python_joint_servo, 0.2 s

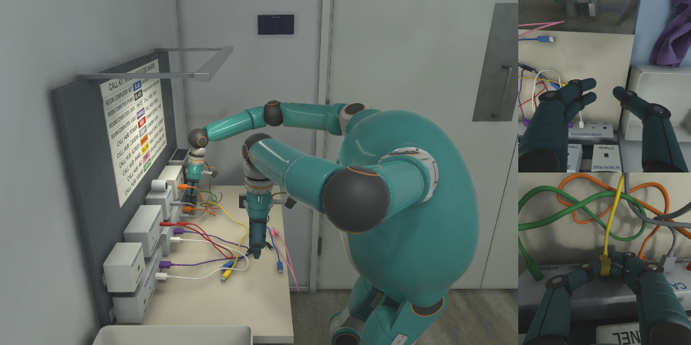R joints 86 59 -77 72 92 -68 -63, 613 -280 46, 16 9 -98, -7 99 8, 8, tips 0 -12 144, 12 14 146, -12 13 147. L joints 100 85 -73 131 102 -85 -22, 361 238 183, 4 0 -100, 1 100 0, 23, tips 0 20 145, 12 -20 146, -12 -19 147. Torso joints 460. Base. Camera 339 1010 682, 2 -93 -38, -100 -2 -1
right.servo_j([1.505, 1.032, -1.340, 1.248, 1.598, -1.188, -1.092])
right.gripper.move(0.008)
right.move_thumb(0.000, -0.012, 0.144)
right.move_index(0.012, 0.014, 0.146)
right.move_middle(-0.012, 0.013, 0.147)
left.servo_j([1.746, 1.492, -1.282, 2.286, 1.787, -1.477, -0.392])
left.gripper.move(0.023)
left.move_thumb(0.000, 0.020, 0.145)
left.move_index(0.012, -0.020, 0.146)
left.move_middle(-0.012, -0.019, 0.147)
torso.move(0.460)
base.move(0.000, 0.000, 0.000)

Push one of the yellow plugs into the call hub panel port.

right.servo_j([1.511, 0.996, -1.333, 1.176, 1.601, -1.186, -1.129])
right.gripper.move(0.000)
right.move_thumb(0.000, 0.021, 0.124)
right.move_index(0.012, -0.014, 0.132)
right.move_middle(-0.012, -0.015, 0.132)
left.servo_j([1.744, 1.487, -1.284, 2.278, 1.785, -1.477, -0.396])
left.move_thumb(0.000, 0.021, 0.145)
